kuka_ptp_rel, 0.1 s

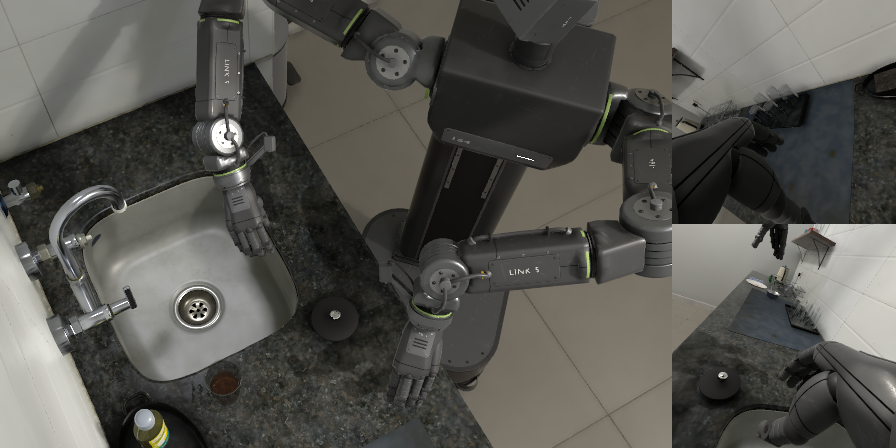R joints 43 112 -71 125 -34 24 133, 355 -354 1044, 1 37 -93, 91 38 16, 47, tips 13 10 105, 18 70 106, 3 70 105, -10 70 102, -23 72 92. L joints 116 5 -109 85 81 -69 83, 565 -67 1167, 0 0 -100, -100 0 0, 81, tips 13 10 103, 18 -89 104, 3 -90 105, -11 -90 102, -24 -88 86. Torso joints 805. Camera 981 -134 2400, -45 -7 -89, -27 96 6

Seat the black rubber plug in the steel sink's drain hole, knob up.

R: PTP_REL {A1 -3.48, A2 -2.61, A3 4.14, A4 0.62, A5 -7.24, A6 -0.25, A7 4.66}
R: GRIP(49.3)
